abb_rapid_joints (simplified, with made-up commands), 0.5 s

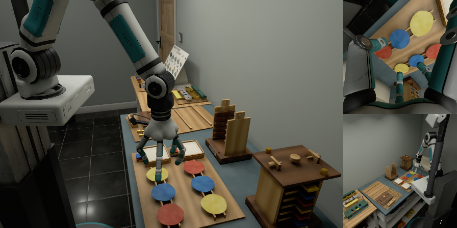R joints 18 28 120 0 32 -35, 485 -138 175, 0 0 -100, 96 29 0, 88, tips 0 -52 147, 113 -37 129, 31 42 147, -31 42 147, -113 -37 129. Torso joints 866. Base. Camera 543 -783 647, -4 90 -44, 100 4 -1
MoveAbsJ [18.1,27.6,120.1,0.0,32.4,-34.8], v10, fine, tool0;
g_MoveTo 88.4;
Set_thumb [0.0,-52.4,146.7];
Set_index [112.8,-36.5,128.8];
Set_middle [30.7,42.4,146.7];
Set_ring [-30.7,41.8,146.7];
Set_little [-112.9,-36.7,129.1];
Set_torso [866.3];
Set_base [0.0,0.0,0.0];

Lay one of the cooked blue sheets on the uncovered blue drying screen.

MoveAbsJ [18.1,27.8,120.1,0.0,32.3,-34.7], v150, fine, tool0;
Set_thumb [0.0,-52.1,146.6];
Set_index [112.9,-36.4,128.7];
Set_middle [30.9,42.4,146.6];
Set_ring [-30.1,41.4,146.0];
Set_little [-113.5,-36.5,128.8];
Set_torso [813.4];
Set_base [0.0,0.2,0.0];
